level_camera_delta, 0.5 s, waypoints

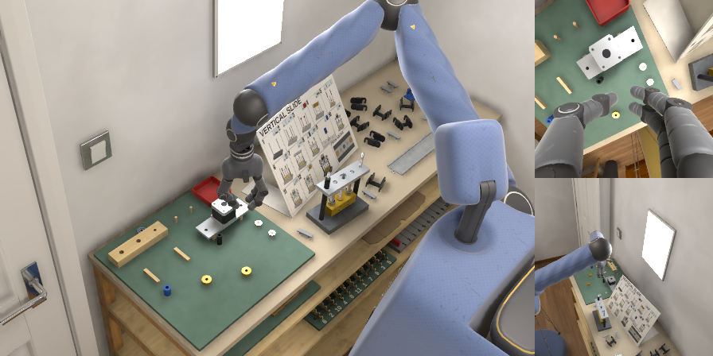R 7 1313 1306, 4 100 2, 97 -5 24, 19, tips 0 -22 177, 15 20 178, -15 20 178. Base. Camera 2334, 4 68 73, 100 -6 0

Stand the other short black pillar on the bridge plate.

R439587477501468500499t500500500i500500500m500499500 B500500500
